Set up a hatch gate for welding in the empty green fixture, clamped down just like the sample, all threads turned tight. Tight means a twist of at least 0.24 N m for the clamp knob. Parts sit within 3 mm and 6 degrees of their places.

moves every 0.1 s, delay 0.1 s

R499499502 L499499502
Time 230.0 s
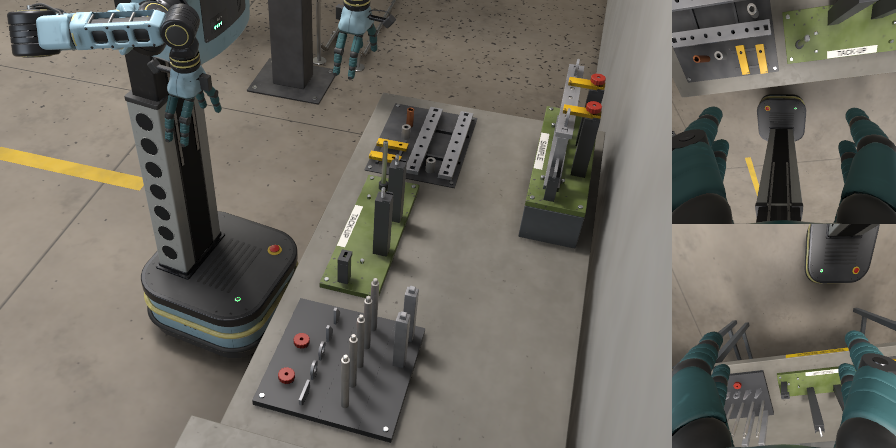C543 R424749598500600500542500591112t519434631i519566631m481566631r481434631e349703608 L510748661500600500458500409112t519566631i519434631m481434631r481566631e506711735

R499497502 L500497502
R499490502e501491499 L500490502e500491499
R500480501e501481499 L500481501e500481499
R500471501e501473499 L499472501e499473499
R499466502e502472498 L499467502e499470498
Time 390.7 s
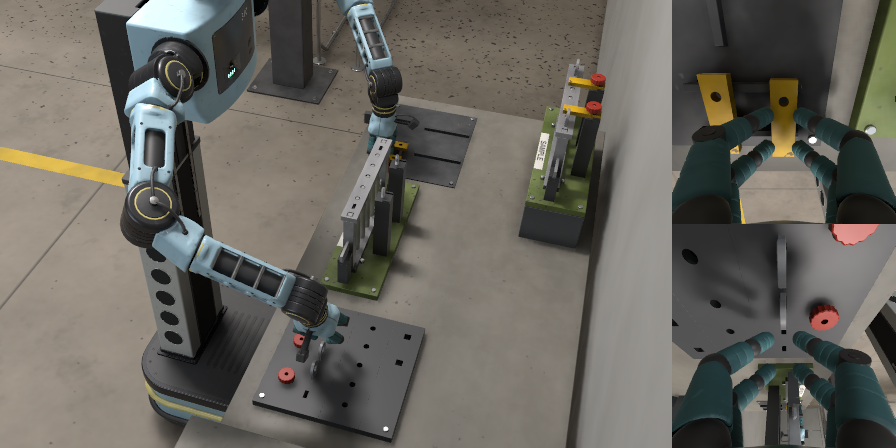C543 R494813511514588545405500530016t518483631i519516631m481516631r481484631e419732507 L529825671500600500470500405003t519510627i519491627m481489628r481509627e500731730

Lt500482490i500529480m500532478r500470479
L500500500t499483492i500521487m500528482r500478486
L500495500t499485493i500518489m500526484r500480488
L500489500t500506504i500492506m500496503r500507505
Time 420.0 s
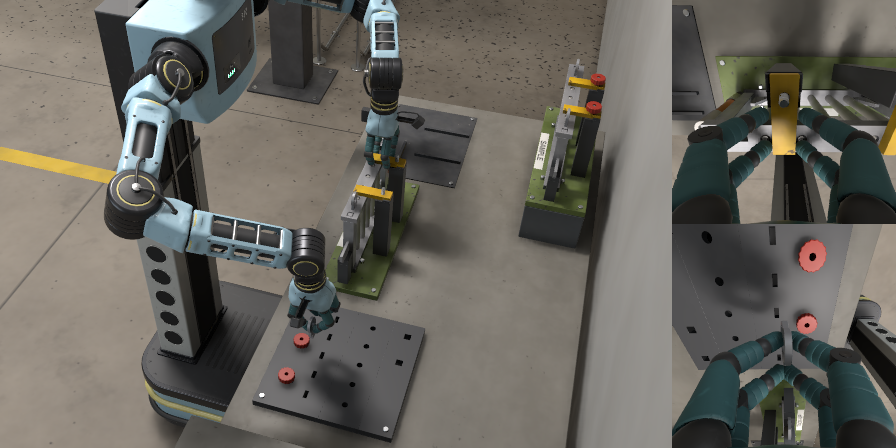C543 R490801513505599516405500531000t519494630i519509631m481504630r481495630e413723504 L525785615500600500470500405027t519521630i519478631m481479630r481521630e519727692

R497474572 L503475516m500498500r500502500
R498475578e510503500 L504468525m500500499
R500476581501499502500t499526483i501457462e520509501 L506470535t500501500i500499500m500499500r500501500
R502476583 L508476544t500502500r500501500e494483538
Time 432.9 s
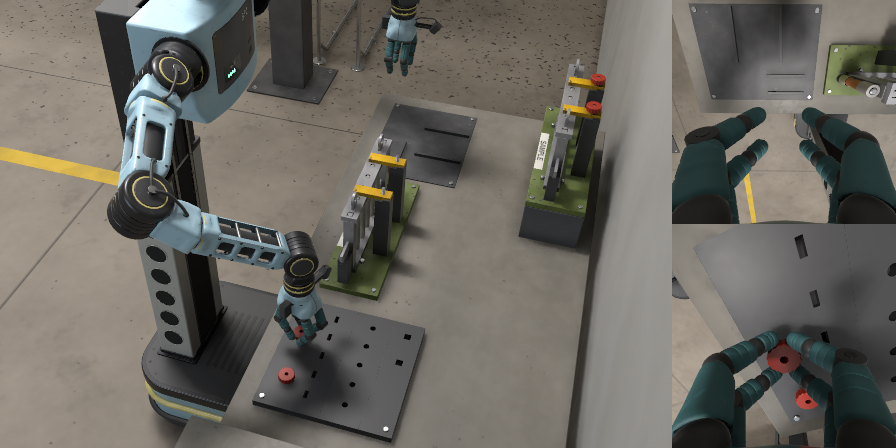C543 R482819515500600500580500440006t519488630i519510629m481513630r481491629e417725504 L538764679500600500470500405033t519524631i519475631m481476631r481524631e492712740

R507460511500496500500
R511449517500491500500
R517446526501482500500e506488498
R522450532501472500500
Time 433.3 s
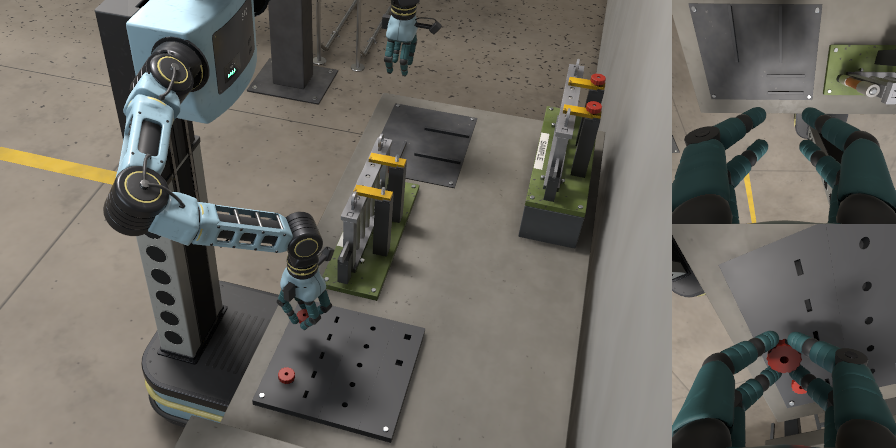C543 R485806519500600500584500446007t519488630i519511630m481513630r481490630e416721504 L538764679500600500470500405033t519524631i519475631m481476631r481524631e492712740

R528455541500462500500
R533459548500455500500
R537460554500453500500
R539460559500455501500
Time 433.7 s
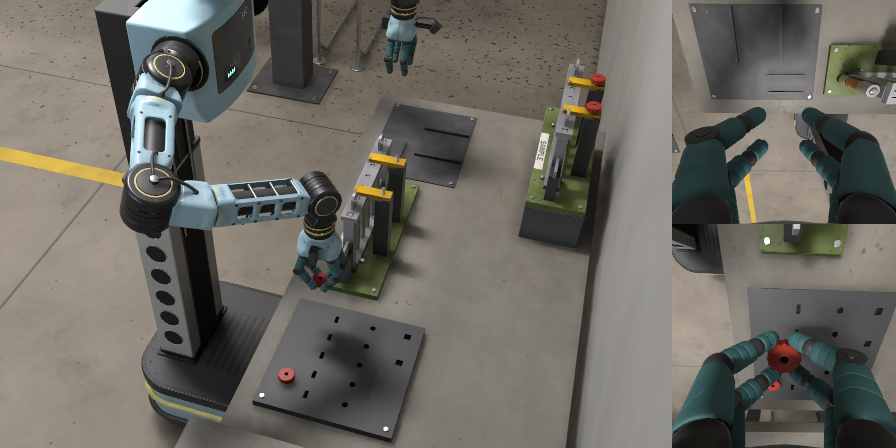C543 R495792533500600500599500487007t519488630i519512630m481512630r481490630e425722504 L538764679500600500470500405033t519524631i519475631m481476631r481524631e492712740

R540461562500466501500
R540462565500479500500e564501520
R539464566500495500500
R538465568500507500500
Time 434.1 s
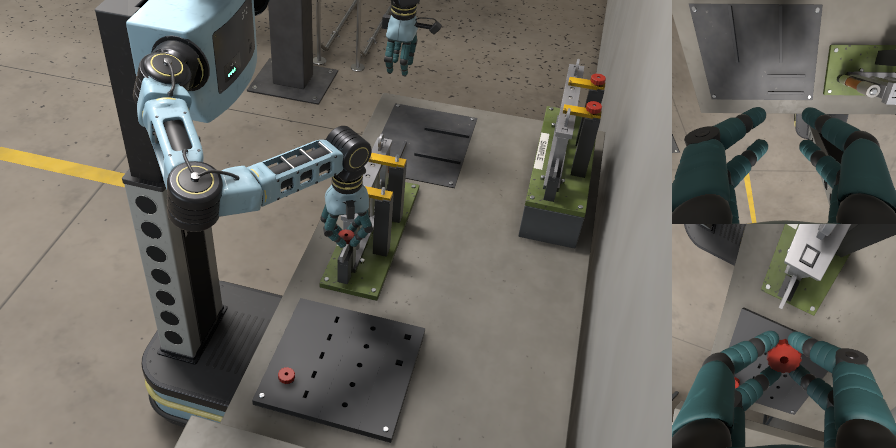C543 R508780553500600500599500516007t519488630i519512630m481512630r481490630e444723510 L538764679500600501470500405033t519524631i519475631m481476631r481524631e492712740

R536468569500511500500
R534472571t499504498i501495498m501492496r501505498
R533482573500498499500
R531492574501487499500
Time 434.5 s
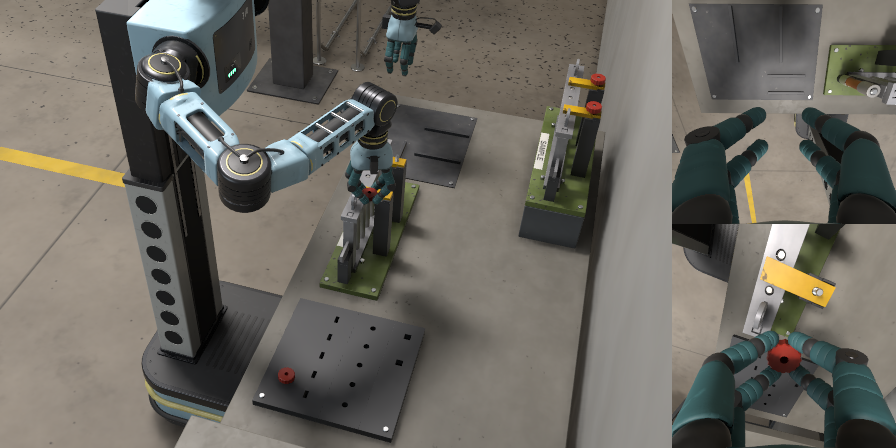C543 R519771575499600499600501508007t519488630i519512630m481512630r481490630e464722523 L538764679500600500470500405033t519524631i519475631m481476631r481524631e492712740

R529500573501477499500
R527504570501470499500
R523506563501469498500i501495498m501492497r501505498
R520507555501470498500i501495499m501492498r501505499
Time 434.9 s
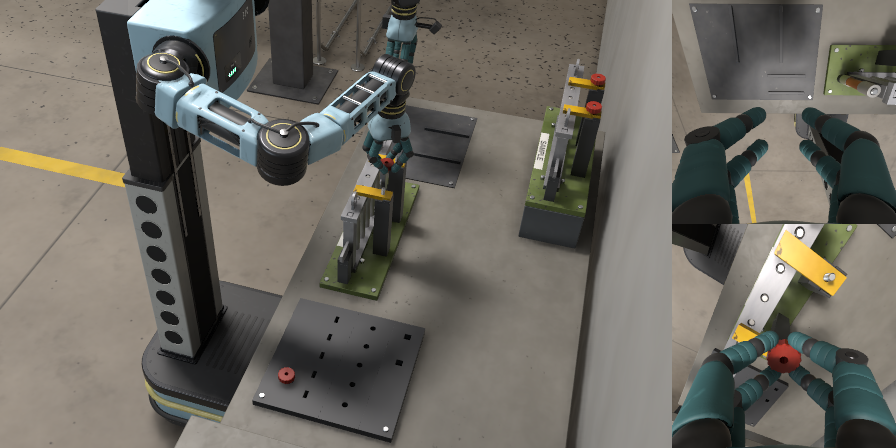C543 R528772597498600500594502534007t519488630i519511630m481512630r481490630e477721541 L538764679500600500470500405033t519524631i519475631m481476631r481524631e492712740

R516508545500477498500i501495499m501492498r501505499
R512509536500483499500i501495499m501492497r501505499
R509509525i501495498m501492496r501506498
R505508516501495499500i501495498m501492496r501506497
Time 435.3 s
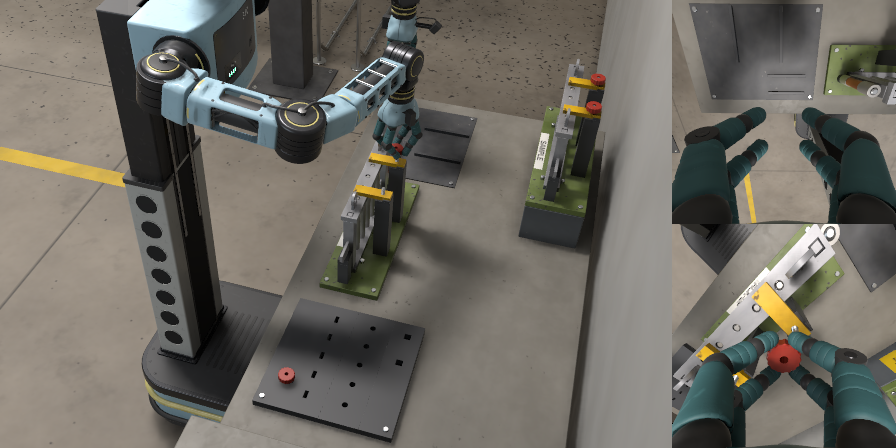C543 R533775610499600499584501554008t519488630i519511630m481512630r481489630e482721553 L538764679500600500470500405033t519524631i519475631m481476631r481524631e492712740

R503505508i501495498m501492497r501506498
Ri501495499m501492497r501505498
Ri501495498m501492496r501505498
Ri501495498m501492496r501505498
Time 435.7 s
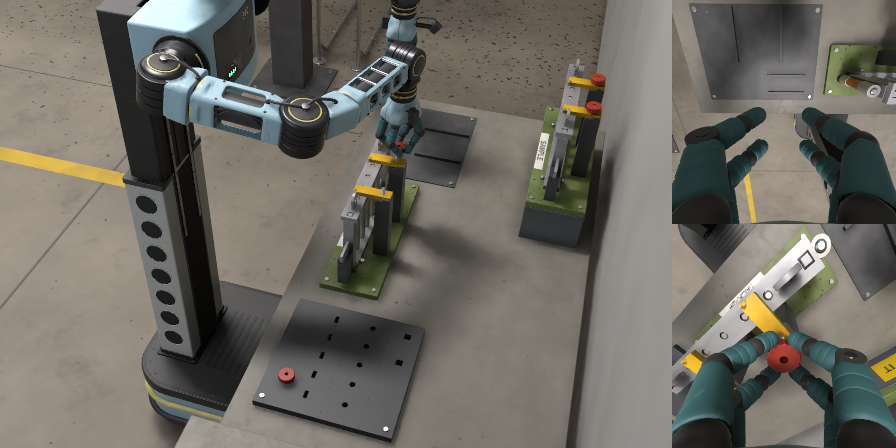C543 R534776612500600500584500555008t519488630i519512630m481512630r481490630e483721555 L538764679500600500470500405033t519524631i519475631m481476631r481524631e492712740

Ri501495498m501492497r501505498
Ri501495498m501492497r501506498
Ri501495498m501492497r501506498
Ri501495498m501492497r501506498
R498499498i501495498m501492496r502505498
R497499498i502495498m502492496r502505498
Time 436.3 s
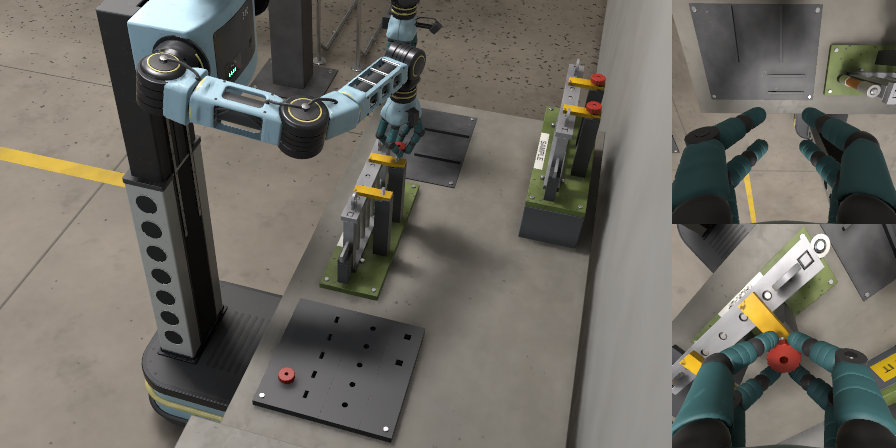C543 R534776612500600500584500555007t519488630i519511630m481512630r481490630e483722555 L538764679500600500470500405033t519524631i519475631m481476631r481524631e492712740

Ri502495499m502492497r502505498
Ri502495498m502492497r502506498
Ri502495498m502492497r502506498
Ri502495498m502492497r502505498
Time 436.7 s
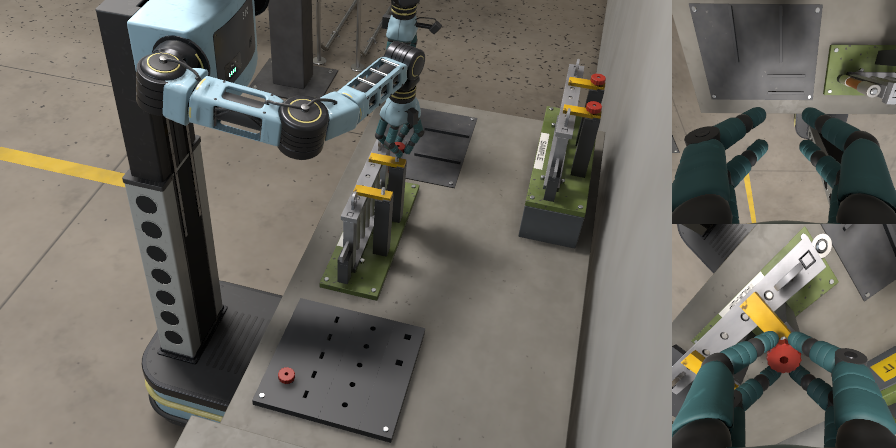C543 R534776612500600500584500555007t519488630i519511630m481512630r481490630e483722555 L538764679500600500470500405033t519524631i519475631m481476631r481524631e492712740

Ri502495498m502492497r502505498
Ri502495498m502492497r502505498
R499500499i502495498m502492497r502505498
R498502499499500499500i502495498m502492496r502505498
R498505500i502495499m502492497r502506498
R498507500i502495499m502492497r502506498
R498508500i502495498m502492497r502506498
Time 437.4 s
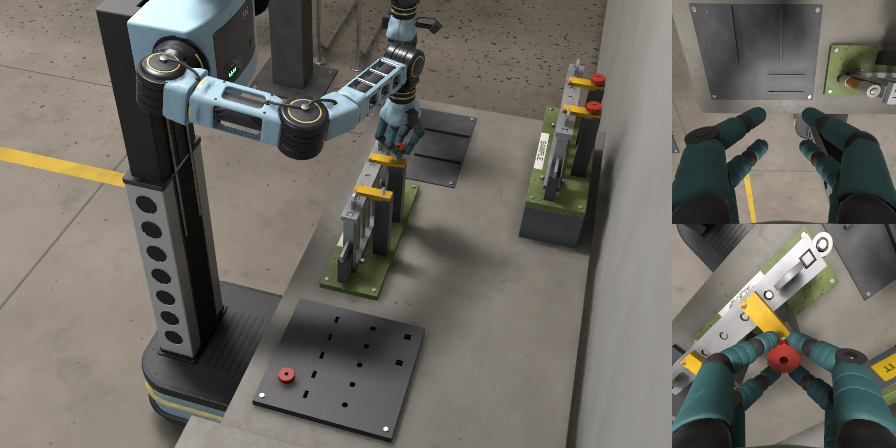C543 R534777612500600499584500555008t519488630i519511630m481512630r481490630e483722555 L538764679500600500470500405033t519524631i519475631m481476631r481524631e492712740

R499508499i502495498m502492497r502505498
R499508499i502495498m502492497r502505498
R499508499i502495498m502492497r502505498
R498507499i502495498m502492497r502505498
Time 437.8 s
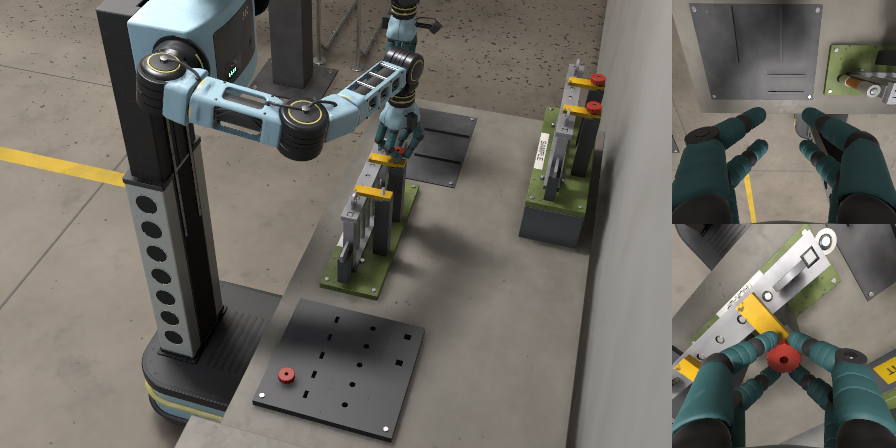C543 R534780612500600499584500555007t519488630i519511630m481512630r481490630e482723555 L538764679500600500470500405033t519524631i519475631m481476631r481524631e492712740

Ri502495498m502492497r502505498
Ri502495498m502492497r502506498
Ri502495498m502492496r502505498
Rt499504499i502495499m502492497r502505499 L499499499
Ri502495499m502492497r502505499
Ri502495498m502492497r502505498
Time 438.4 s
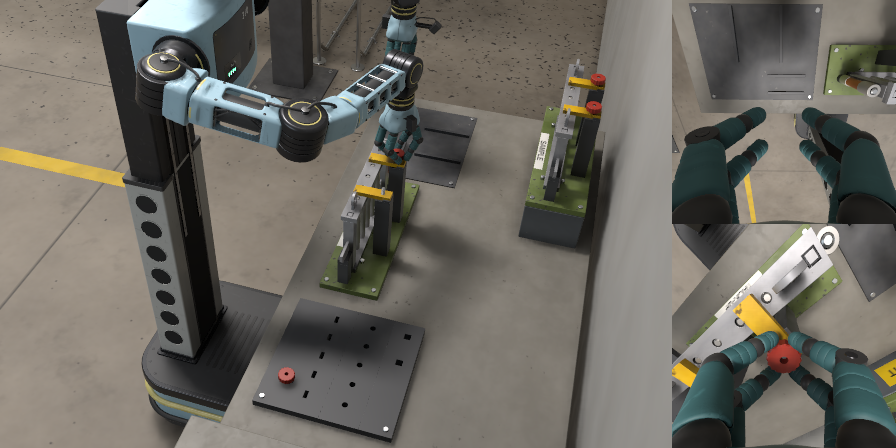C543 R534781612501600499584500555008t519488630i519512630m481512630r481490630e482723555 L538764679500600500470500405033t519524631i519475631m481476631r481524631e492712740

R499500499500513500500i502495498m502492497r502505498
R499500499500536500500i502496499m502493498r502504499
R499499499500559500500t499503499i502497499m502494497r502503499
R499499499500573500500i502498499m502494497r502502499
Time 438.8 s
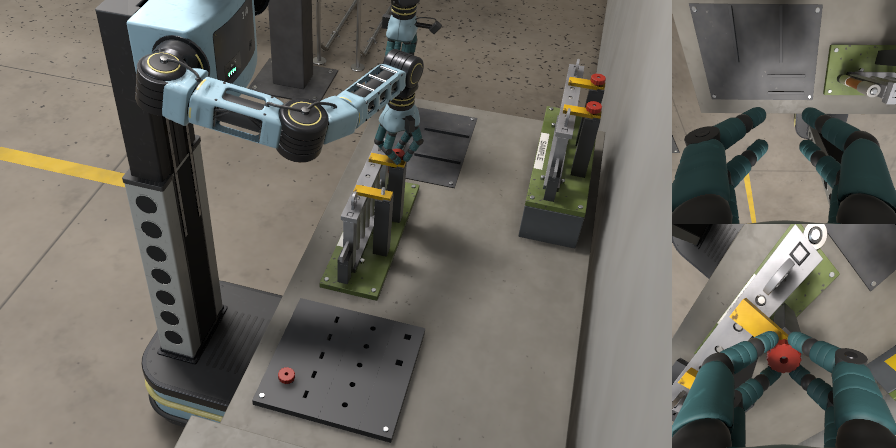C543 R534781612500600499596500529008t519487630i519512630m481513630r481490630e482724556 L538764679500600500470500405033t519524631i519475631m481476631r481524631e492712740

R499500499500579500500i502498499m502495498r502502499e499510505
R499500499500580500500t499502499i502499499m502496498r502502499
R499500499500581499500t499503499i502498499m502495498r502503499
R499499499500581499500t499504498i502497499m502494497r502504498
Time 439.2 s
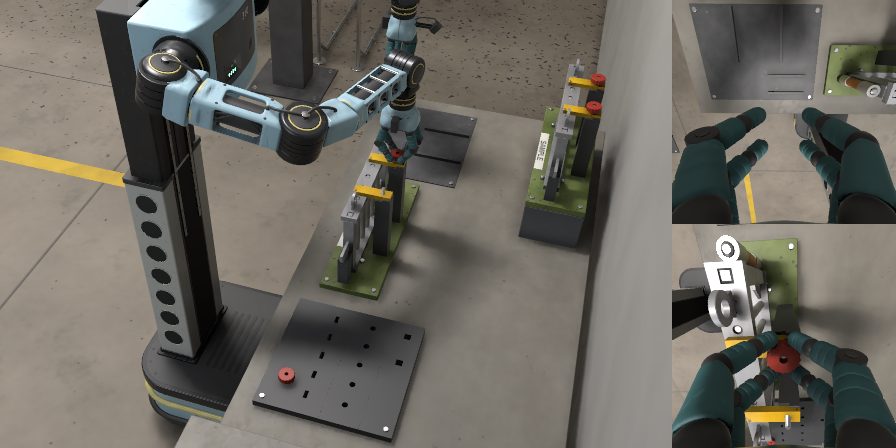C543 R534781612499600499585501447008t519487630i519511629m481513630r481489630e482727556 L538764679500600500470500405033t519524631i519475631m481476631r481524631e492712740

R499499499500581499500t499506498i502495499m502491497r502506498
R499499499500581499500t499507497i502494498m502490496r502507497
R499499499500581499500t499508497i502493497m502489495r502509497
R499499499500581499500t499507497i502493497m502490495r502508497e497512504
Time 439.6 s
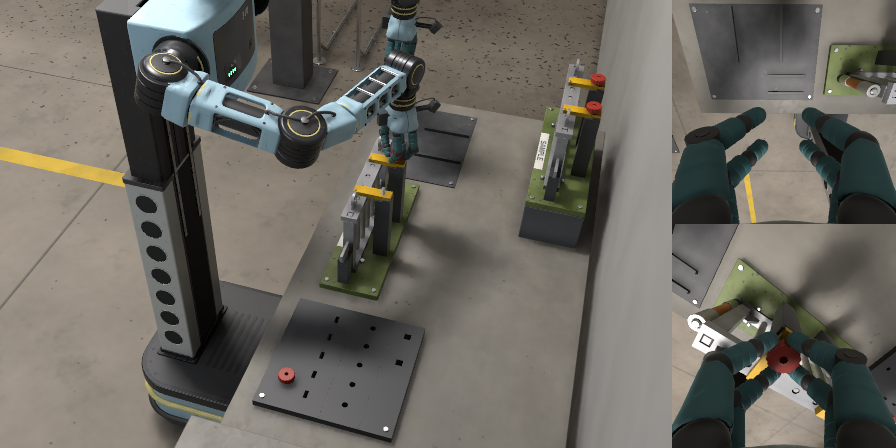C543 R534781612499600500513500401007t519487630i519511630m481512630r481489630e481729557 L538764679500600500470500405033t519524631i519475631m481476631r481524631e492712740

R499499499500581500500t499506498i502494498m502490496r502508498
R499499498500581500500i502495498m502491496r502507498
R499499498500581500500i502495498m502491496r502507498
R499499498500581500500i502495498m502491496r502506497
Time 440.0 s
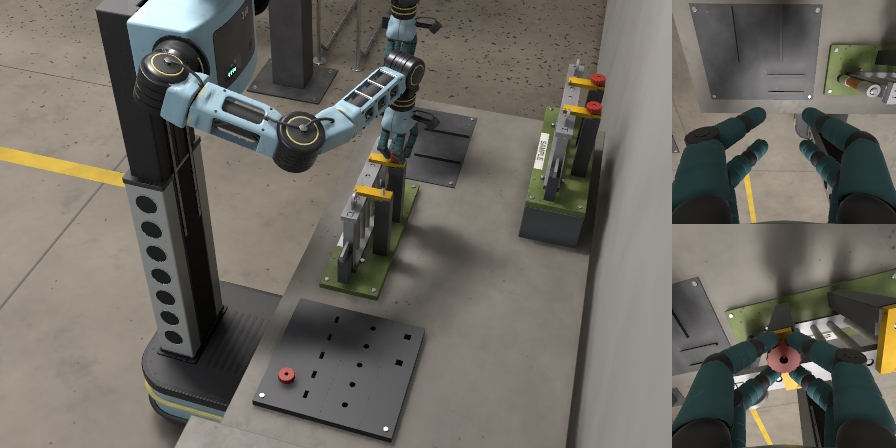C543 R534781612499600501432500426007t519487630i519511630m481512630r481490630e480733558 L538764680500600500470500405033t519524631i519475631m481476631r481524631e492712740

R499499498499581500500t499505498i502496499m502492497r502505498
R499499498499581500500i502497499m502493497r502504498e496513508
R499499498499581500500t500504499i502497499m502493497r502503499
R499499498500581500500i502497499m502493497r502503499
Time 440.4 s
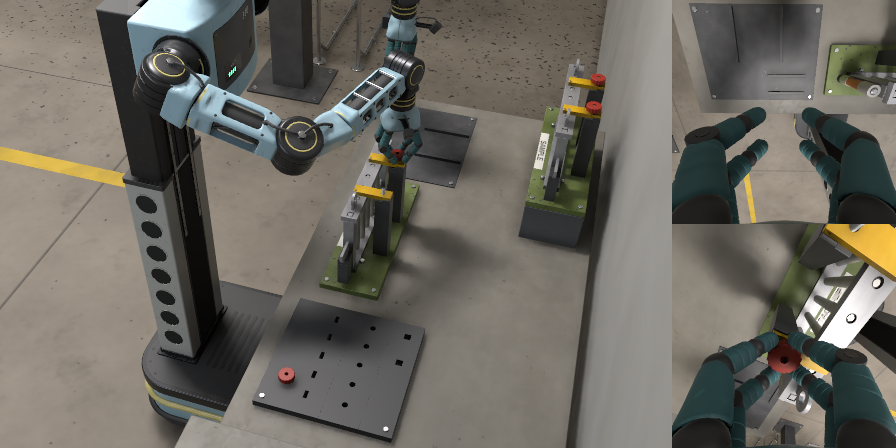C543 R534781612500600501400500505008t519487630i519512630m481513630r481490630e479737559 L538764680500600500470500405033t519524631i519475631m481476631r481524631e492712740

R498499498500581500500i502497499m502493497r502503499
R498499498500581500500t499503499i502497499m502493498r502502500e498507506
R498499499500581500500t499502499i502498499m502494498r502501500e500503505
R498499499500581500500i502498499m501495498r502501499e501500503
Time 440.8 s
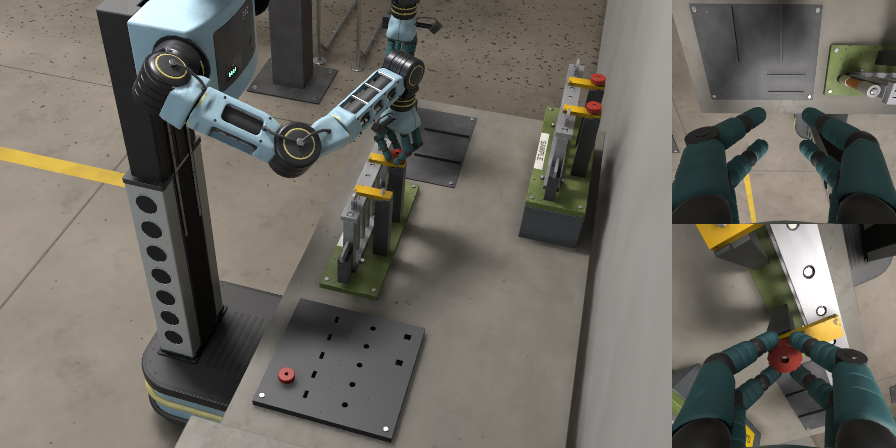C543 R534781612500600500440500580008t519488630i519512630m481514630r481490630e478740561 L538764679500600500470500405033t519524631i519475631m481476631r481524631e492712740

R498499499500581500500t499501500i502499500m501496499r501500500
R499499499500581500500i501499500m501497499r501499500
R499499499500568500500t500502499i501498499m501496498r501500500
R499499499500544500500t500502499i501499499m501496498r501500500
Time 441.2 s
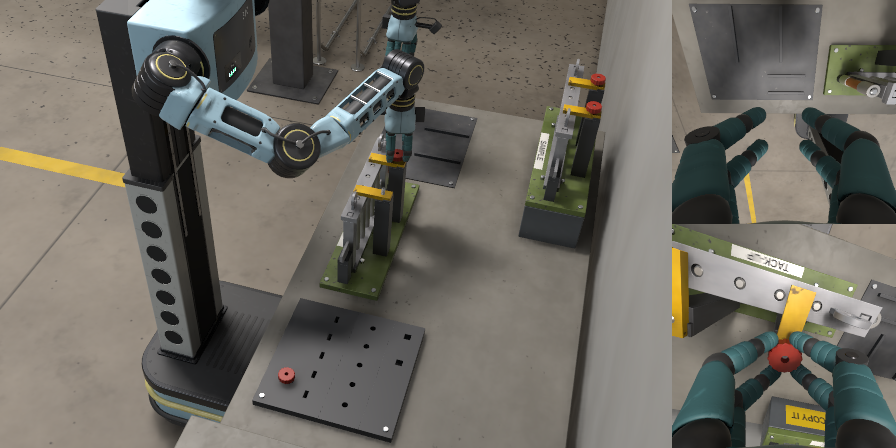C543 R534781612500600500521500598009t519487631i519513630m481514631r481489630e477741562 L538764679500600500470500405033t519524631i519475631m481476631r481524631e492712740

R499499499500522500500t500501499i501500500m501497499r501499500
Ri501499500m501496499r501500500
Rt499503499i501496499m501494498r501503499
Rt499505498i501494498m501492497r501505498
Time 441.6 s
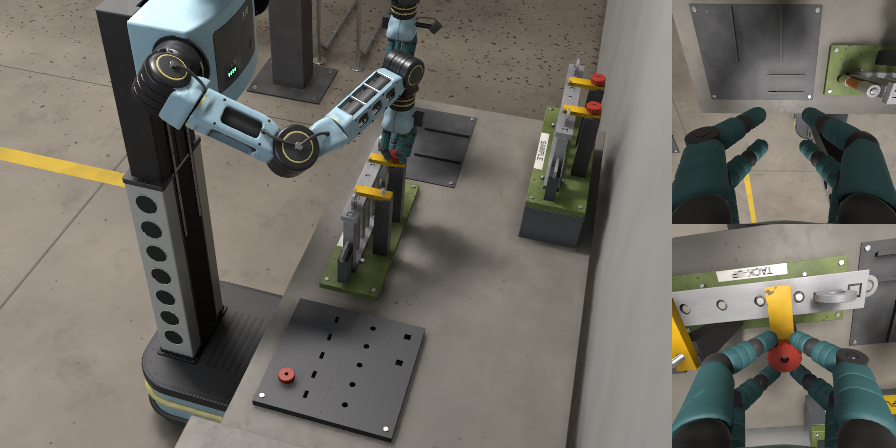C543 R534781612500600500539500592010t519487630i519513630m481513630r481489630e477742563 L538764679500600500470500405033t519524631i519475631m481476631r481524631e492712740

Ri502494498m501492497r501506498
R499499499500498500500t500502499i501497499m501496499r501502499
R499499499500494500500t500499500i500501500m500501500r500499500
R499499499500479500500t500497500i500503500m500503500r500497500
R499499499500457500500t500495500i500505500m500505500r500495500
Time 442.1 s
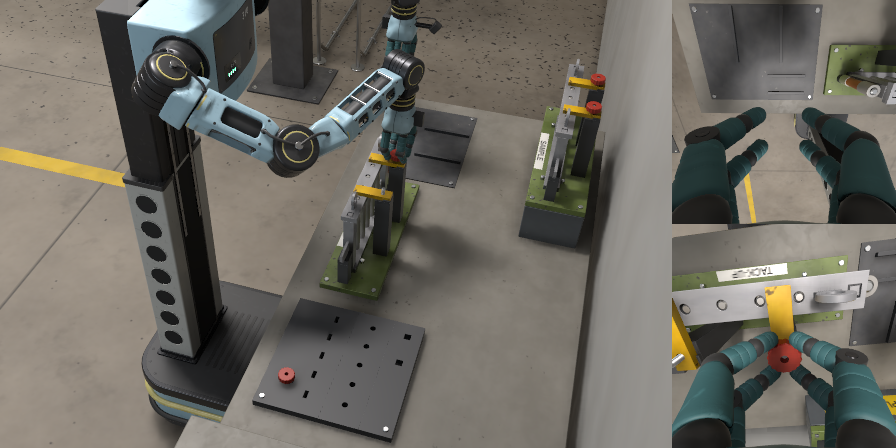C543 R534781612500600500536500593010t519486630i519513630m481514631r481489630e477742563 L538764679500600500470500405033t519524631i519475631m481476631r481524631e492712740

R499499499500438500500t500492500i500508500m500508500r500491500
R499500499500426500500i500508500r500491500
R498499499500421500500r500494501
R498499499500419500500t500499501i500502501
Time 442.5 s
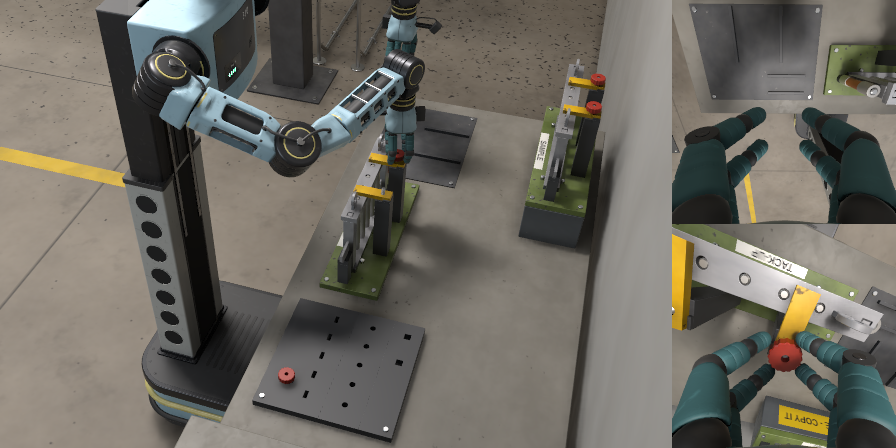C543 R534781612500600500473500596026t519479630i519521631m481521631r481480630e479738560 L538764679500600500470500405033t519524631i519475631m481476631r481524631e492712740

R498499499500418501500
R498499499500418501500
R498500499500418501500
R499499499501418500500e503491497
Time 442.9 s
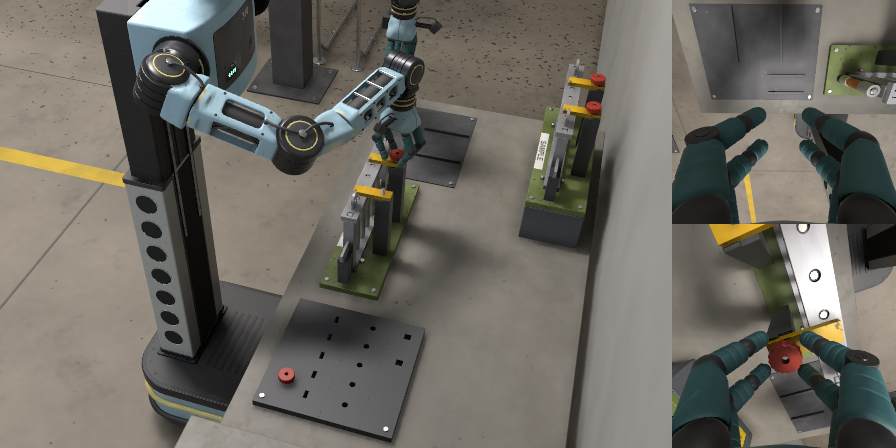C543 R534781612500600500408500540028t519478631i519522631m481522631r481478631e480733558 L538764679500600500470500405033t519524631i519475631m481476631r481524631e492712740

R499499499501419500500
R498499500501419500500
R498499499500419500500
R498499499500418500500
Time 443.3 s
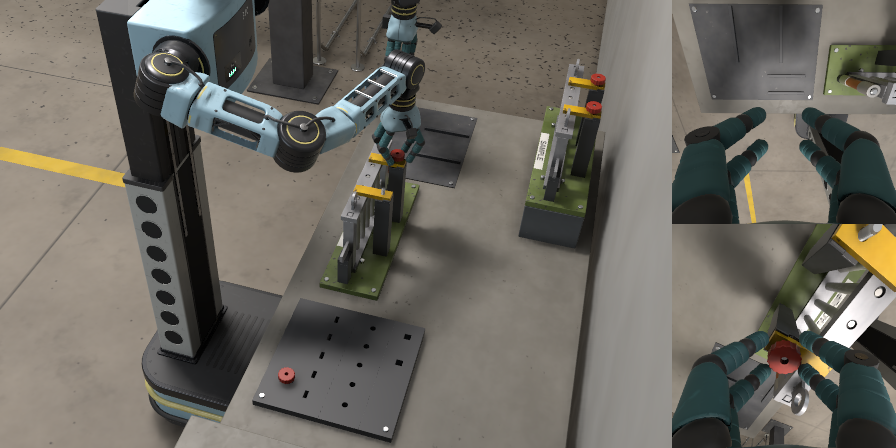C543 R534781612499600500411499455028t519478631i519522631m481522631r481478631e481730557 L538764679500600500470500405033t519524631i519475631m481476631r481524631e492712740

R499499499500418500500
R499499499500418500500
R499500500501418500500
R499499500501418500500
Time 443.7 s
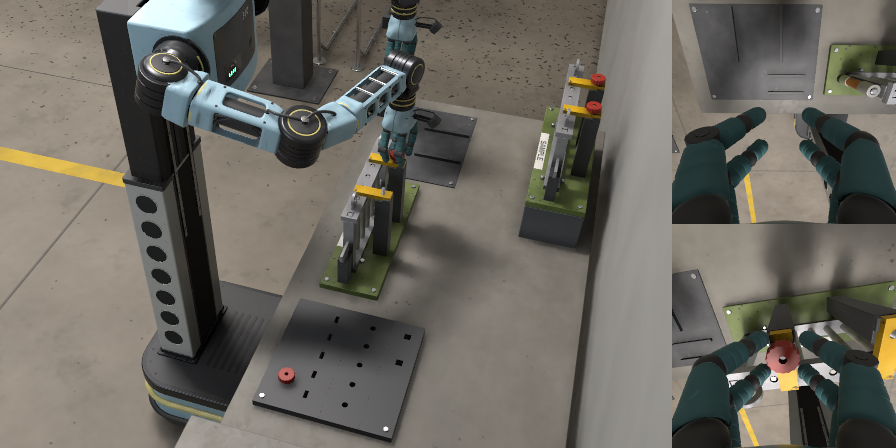C543 R534781612500600499479499402027t519478631i519522631m481522631r481478631e482727556 L538764679500600500470500405033t519524631i519475631m481476631r481524631e492712740

R498499499501418500500e501496499
R498499499500418500500
R498500499500419500500
R499500499500419500500
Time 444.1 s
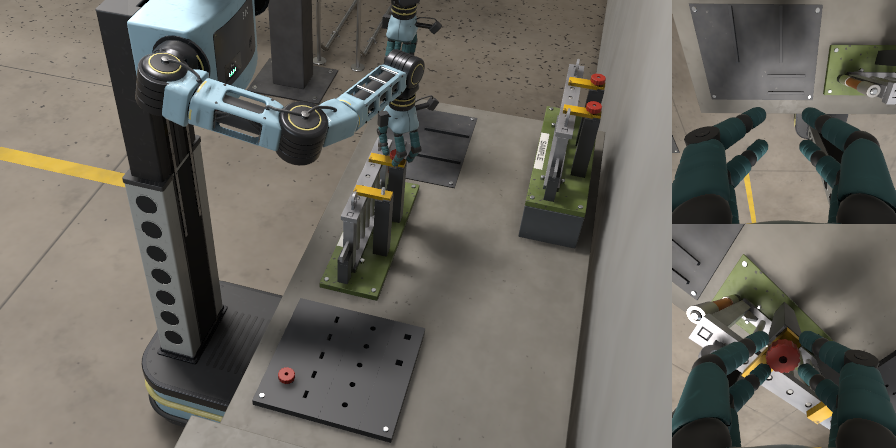C543 R534781612500600500562500422027t519478631i519522631m481522631r481478631e482725555 L538764679500600500470500405033t519524631i519475631m481476631r481524631e492712740

R499499499500418500500
R499499499500418500500
R499499499500418500500t500506500i500494500m500496501r500505500
R498499499500418500500
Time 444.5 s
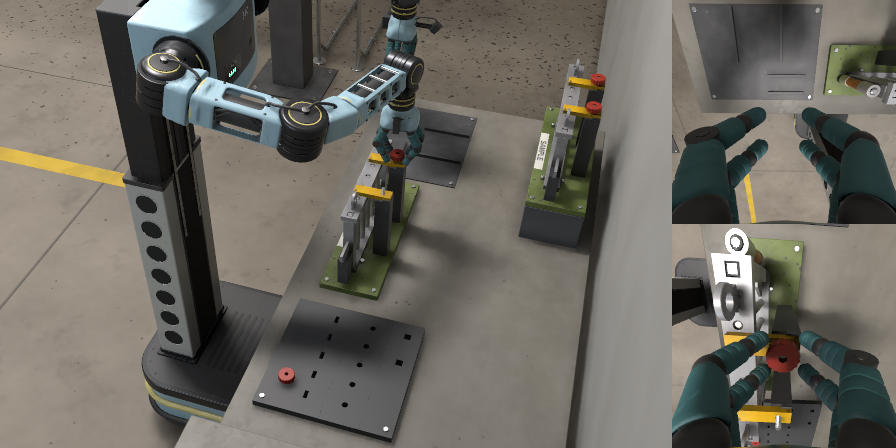C543 R534781612500600500600500499027t519478631i519522631m481522631r481478631e482722555 L538764679500600500470500405033t519524631i519475631m481476631r481524631e492712740

R499499499500432500500t500506500i500494500r500505500
R498499499500455501500t500504500i500495500m500495500r500505500
Rt500503499i500496499m500496499r500504499
Rt500508497i500488496m500488496r500511496
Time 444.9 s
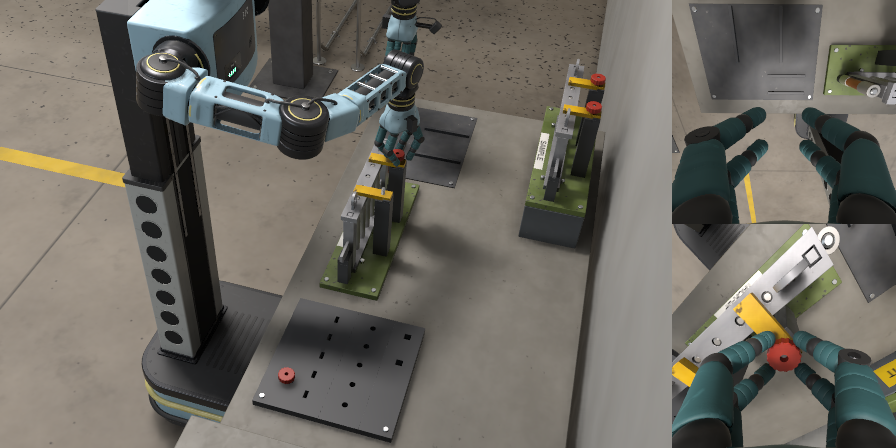C543 R534781612500600500578500562014t519486631i519516632m481517631r481484631e483721555 L538764679500600500470500405033t519524631i519475631m481476631r481524631e492712740

Rt500509496i500484493m500486494r500513494
Rt500504499i500491497m500494498r500506498
Rt500503499m500498499
R499499499500513499500i500493497m500499500r500503499
